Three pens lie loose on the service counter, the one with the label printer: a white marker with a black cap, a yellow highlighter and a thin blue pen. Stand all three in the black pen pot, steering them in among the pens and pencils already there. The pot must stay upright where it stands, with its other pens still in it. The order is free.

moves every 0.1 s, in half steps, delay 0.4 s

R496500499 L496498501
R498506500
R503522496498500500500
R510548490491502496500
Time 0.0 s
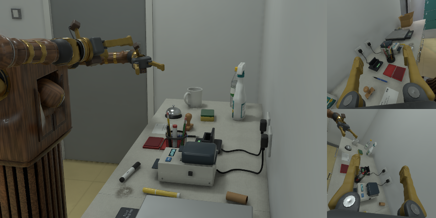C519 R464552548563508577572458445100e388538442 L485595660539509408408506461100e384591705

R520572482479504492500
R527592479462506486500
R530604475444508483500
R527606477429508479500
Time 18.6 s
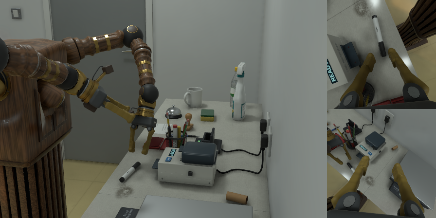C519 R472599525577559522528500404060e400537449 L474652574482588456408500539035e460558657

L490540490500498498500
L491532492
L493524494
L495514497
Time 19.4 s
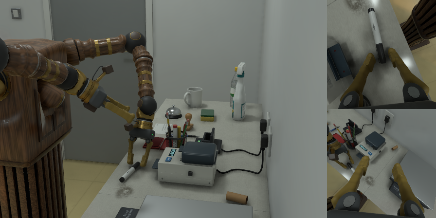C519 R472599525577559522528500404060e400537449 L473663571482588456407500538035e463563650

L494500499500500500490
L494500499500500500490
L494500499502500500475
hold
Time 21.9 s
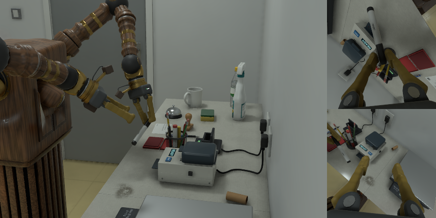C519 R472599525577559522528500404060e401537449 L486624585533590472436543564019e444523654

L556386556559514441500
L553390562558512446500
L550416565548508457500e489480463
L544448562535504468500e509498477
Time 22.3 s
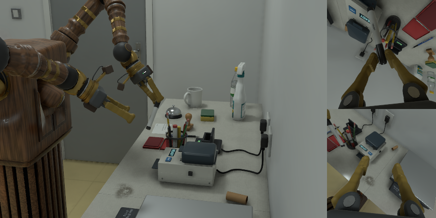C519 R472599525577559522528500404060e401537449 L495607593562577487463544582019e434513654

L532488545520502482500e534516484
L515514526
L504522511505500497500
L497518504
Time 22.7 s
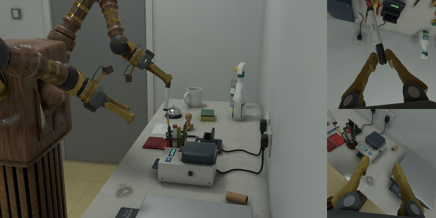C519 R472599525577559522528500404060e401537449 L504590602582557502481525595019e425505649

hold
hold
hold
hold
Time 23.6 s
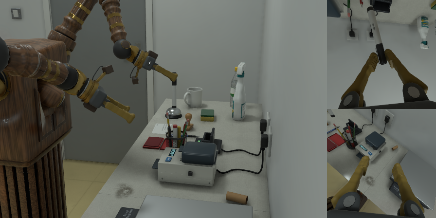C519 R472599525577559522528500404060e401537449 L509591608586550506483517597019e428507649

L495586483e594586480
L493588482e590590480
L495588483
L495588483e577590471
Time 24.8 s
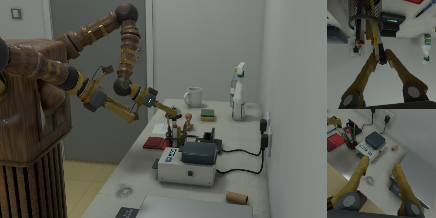C519 R472599525577559522528500404060e401537449 L508625601586550506482519596019e457536642

L494512499500500500510
L496504499500500500508
hold
hold
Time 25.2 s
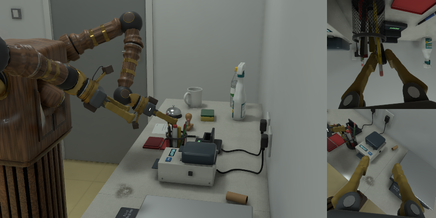C519 R472599525577559522528500404060e401537449 L508633599586550506482519596019e461542639

hold
hold
L497482505
L498462510
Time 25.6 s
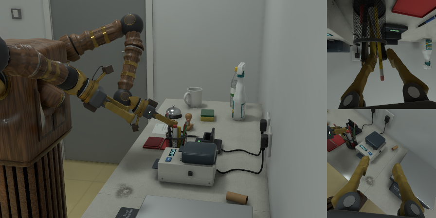C519 R472599525577559522528500404060e401537449 L508635599586550506482520596027e461544638

L502436521501500504500
L509420537503502513500
L522426562508506532500
L533448580512510549500
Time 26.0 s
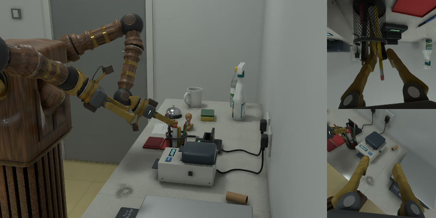C519 R472599525577559522528500404060e401537449 L508634599586550506482520596027e461543638

L536478583512512560500e445430521
L531504576510512559500e468444465
L525520566509512557500e494460421
L526526554506514550500e515490427
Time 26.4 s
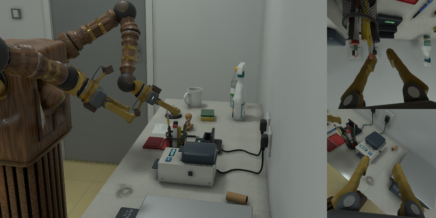C519 R472599525577559522528500404060e401537449 L511623605581558506482515597027e454532647

L529524547503514544500e533528468
L528528542502514541500
L525538546503516546500
L523554558504518560500
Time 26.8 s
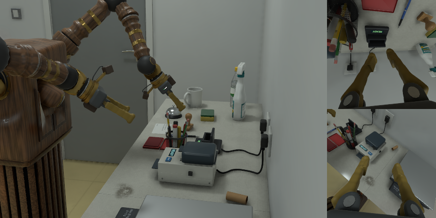C519 R472599525577559522528500404060e401537449 L516624618558581507485502599027e444521649

L523564566503522568500
L519566567498522569500
L516564562495522564500
L513564556495520554500
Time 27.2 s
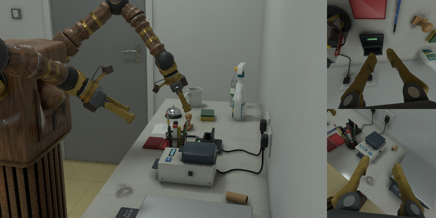C519 R472599525577559522528500404060e400537449 L522628625538593505493497600027e447524649

L506574548495516544500
L497576534496512530500
L489566522499508516500
L487544512
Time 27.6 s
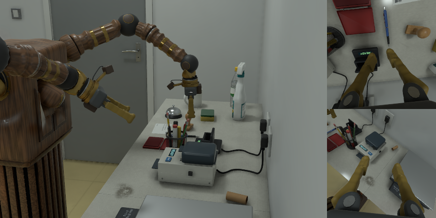C519 R472599525577559522528500404060e400537449 L527639636501600503505497600027e456545657

L487522505
hold
hold
hold
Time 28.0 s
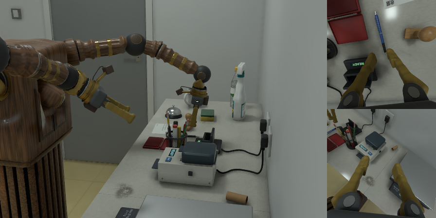C519 R472599525577559522528500404060e400537449 L529651641484599501512501599027e464564650

L480500498
hold
hold
L478514498
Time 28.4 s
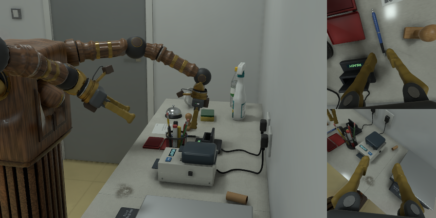C519 R472599525577559522528500404060e400537449 L530653642485599502512500599027e464567649

L476526497
L474544497500502502500
L474552497
L474552497
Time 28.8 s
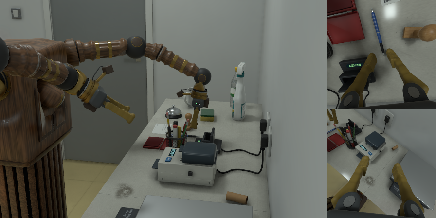C519 R472599525577559522528500404060e400537449 L530653642485599502512500599027e464567649

L474542497
L474532497
L476522497
L476514497
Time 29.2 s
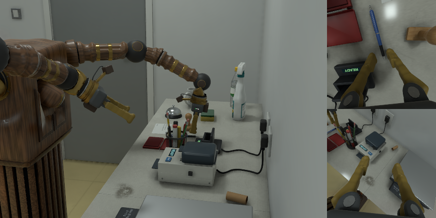C519 R472599525577559522528500404060e400537449 L529660642485599502512500599027e465571648

hold
hold
hold
L475504495500502502490
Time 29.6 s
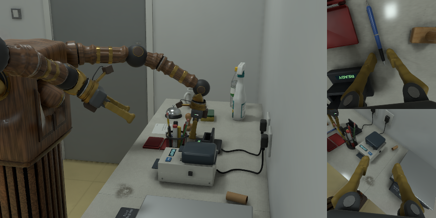C519 R472599525577559522528500404060e400537449 L529665642485599502512500599027e465576647

L475504495500502502490
L475504493499502504484
hold
hold
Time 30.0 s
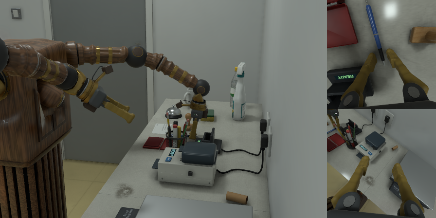C519 R472599525577559522528500404060e400537449 L529665643486599502512500599027e465576647

hold
hold
hold
L475484493
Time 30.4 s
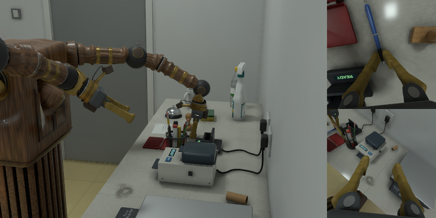C519 R472599525577559522528500404060e400537449 L529665643485599502512500599008e465577646

L475464493500504500500
L481428494495504495500
L483400492488508487500e489444533
L481384484474514476500
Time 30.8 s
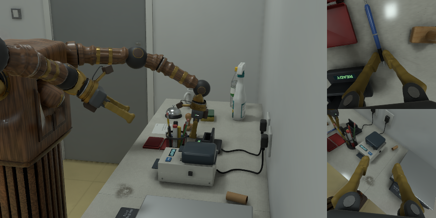C519 R472599525577559522528500404060e400537449 L529665643485599501512500599008e465577646

L475380472462524466500
L473378462452528456500
L476376456450530447500
L474382450448532443500
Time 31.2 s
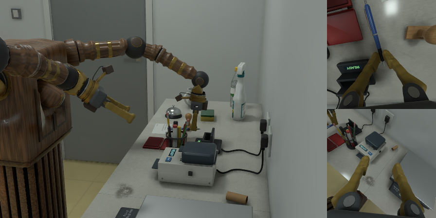C519 R472599525577559522528500404060e400537449 L530654642490599498513503599008e464568651

L470386445449530439500
L465390440452528435500e423532586
L460392437455526432500
L455396432457524430500
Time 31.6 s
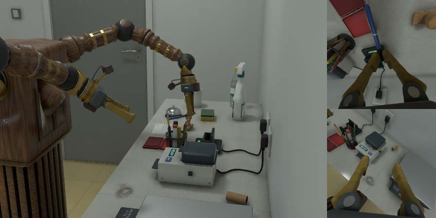C519 R472599525577559522528500404060e401537449 L526636636512596473532522592008e451553671

L451398429459522428500
L448402424460518425500
L445404421462514425500
L440404416464510425500
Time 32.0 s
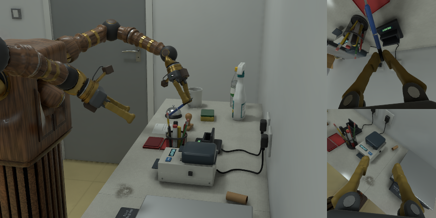C519 R472599525577559522528500404060e401537449 L522619625537576446555529578008e434555689

L438404414468508428500
L436414415475504442500
L438428422482500458500
L448454436491498476500
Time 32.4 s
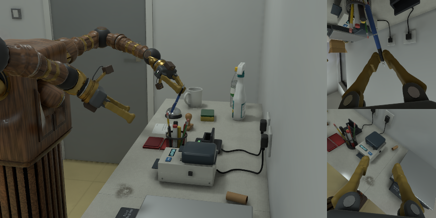C519 R472599525577559522528500404060e400537449 L515604613555543428573518566008e422564699

L459480453
L473498474
L482502488
hold
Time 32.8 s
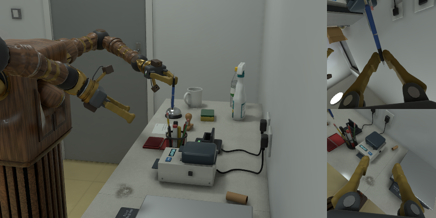C519 R472599525577559522528500404060e400537449 L507592600562514423578504563008e420567700

hold
hold
hold
L505502505499496504500
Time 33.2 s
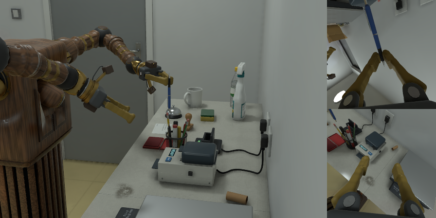C519 R472599525577559522528500404060e401537449 L503592595563511423577502563008e423564698

L513514507498492508500
L513538505498490508500
L506562501
L498578500
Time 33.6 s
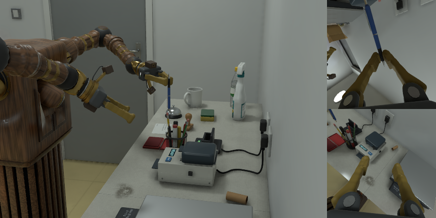C519 R472599525577559522528500404060e400537449 L503592595563511423577502563008e423564698

L494586499502498502500
L490588498
L491588496
L491588496
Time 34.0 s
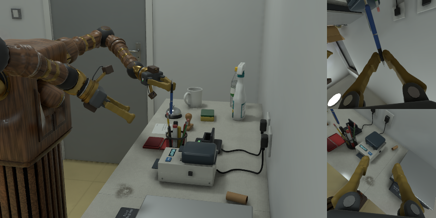C519 R472599525577559522528500404060e400537449 L506599595565513426575505566008e426564697

L492586498
L492580498
L492572498
L492558498
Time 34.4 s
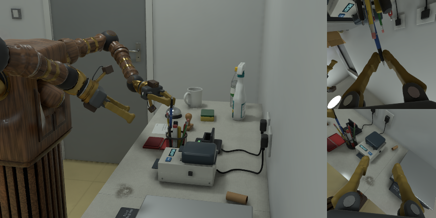C519 R472599525577559522528500404060e400537449 L505613595566514426574506567008e431568694

L494548499
L494542499
L494536499
L494524499
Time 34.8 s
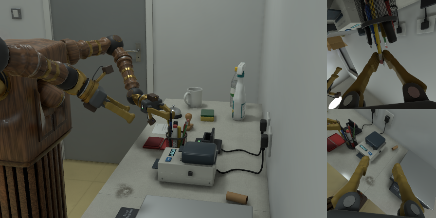C519 R472599525577559522528500404060e400537449 L505626594566514426574506567008e436572691

L496512501500500500508
hold
hold
hold
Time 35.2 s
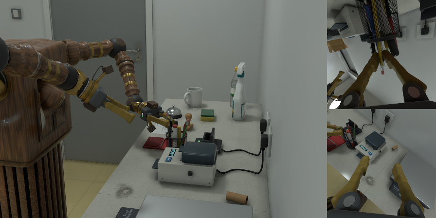C519 R472599525577559522528500404060e400537449 L505633594566514426574506567008e440575688

hold
hold
hold
hold
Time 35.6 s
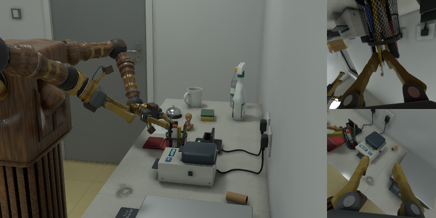C519 R472599525577559522528500404060e400537449 L505634594566514426574506567008e440575687

hold
hold
hold
hold
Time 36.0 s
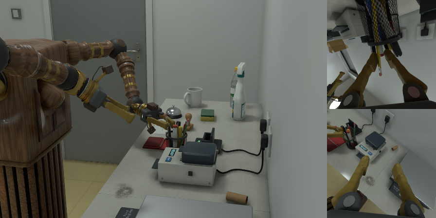C519 R472599525577559522528500404060e400537449 L505634594566514426574506567016e440575687

hold
hold
L496484501
L494468501
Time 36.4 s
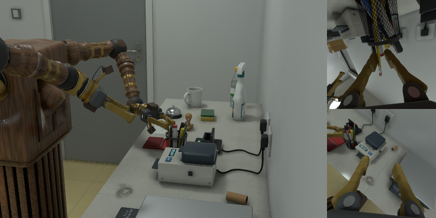C519 R472599525577559522528500404060e400537449 L505634594566514426574506567016e440575687

L492444500
L490422498
L485402501e481468514
L481386504500500500517e469466522
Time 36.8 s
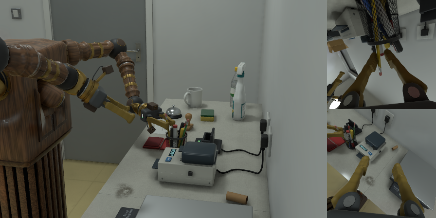C519 R472599525577559522528500404060e400537449 L505633594566514426574506567016e440575687

L469384520e448476534
L456388536500500500540
L447406548500500498530
L444424554498500498514
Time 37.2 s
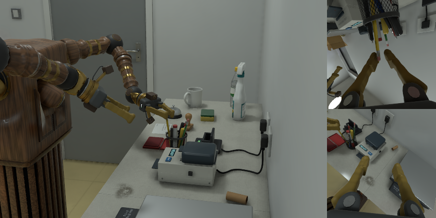C519 R472599525577559522528500404060e401537449 L504621594566514426574506567016e436571691

L450444547
L458458536498502498500
L469470522
L477478514
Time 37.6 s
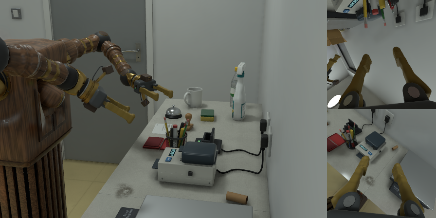C519 R472599525577559522528500404060e401537449 L498605599566514426574506567060e421570700

hold
hold
hold
hold
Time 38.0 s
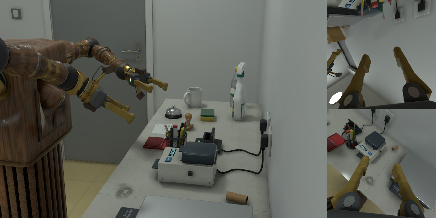C519 R472599525577559522528500404060e400537449 L493600604566513426574505567061e408577705

L488498498504496501491
L489510485510490502482
L491522474524480503500
L495534466538472504486e633380439
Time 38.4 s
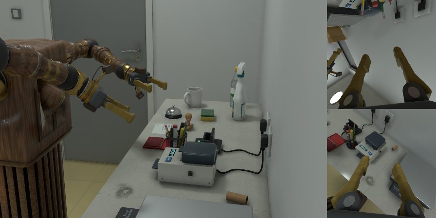C519 R472599525577559522528500404060e400537449 L493600604565513425575505566061e407578705

L498544461554464507500
L498554461565458509491
L496556458573454513500
L492558458576454516500e676350248
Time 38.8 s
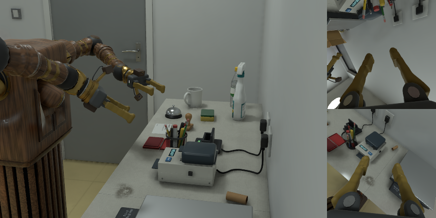C519 R472599525577559522528500404060e400537449 L493602601570518430570502571039e411575704

L491558455578456518500e641386229
L488562451573460521500e603428233
L504568450558468518500e575476272
L515574448540478514500e557520328
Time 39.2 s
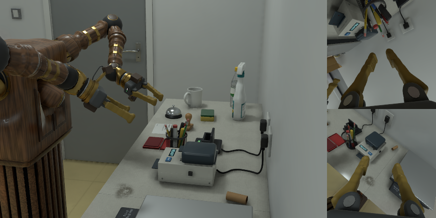C519 R472599525577559522528499404060e401537449 L494610595581541458553478582025e436550686

L527568459521488508500
L532556474
L531542486
L526532493
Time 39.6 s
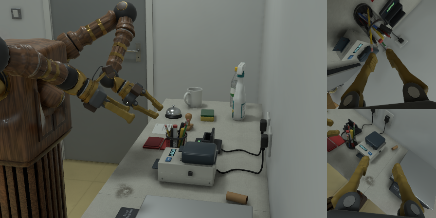C519 R472599525577559522528500404060e401537449 L494620587581558494540452578025e455533647

L517520497
L508510500500500500482
hold
hold
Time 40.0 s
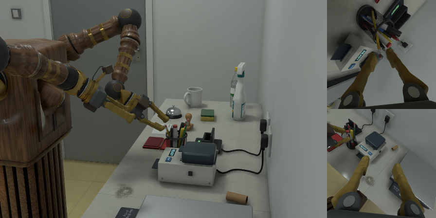C519 R472599525577559522528500404060e401537449 L500629583580560501538448576025e460539633

hold
hold
L496498501500500500497
hold
